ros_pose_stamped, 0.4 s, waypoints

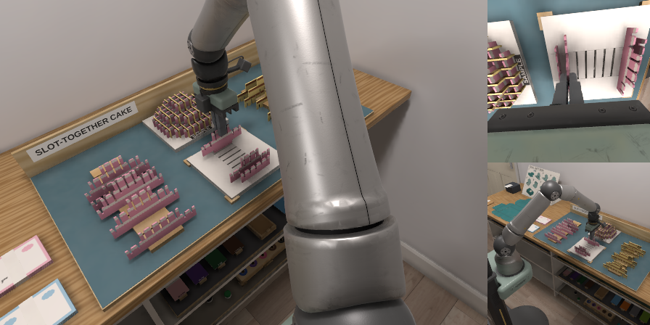R 568 -210 88, 0 0 -100, -100 -2 0, 2. Base. Camera -3 138 600, 59 -42 -69, -64 -77 -8
pose: {position: {x: 0.5681, y: -0.2098, z: 0.0876}, orientation: {x: 0.713, y: -0.701, z: -0.001, w: 0.001}}
gripper: {position: 0.0023}
base: {forward: 0.0000, left: 0.0000, turn_left: 0.000}

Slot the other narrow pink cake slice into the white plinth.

pose: {position: {x: 0.5681, y: -0.2098, z: 0.0796}, orientation: {x: 0.714, y: -0.700, z: -0.001, w: -0.001}}
gripper: {position: 0.0000}
base: {forward: 0.0000, left: 0.0006, turn_left: 0.000}
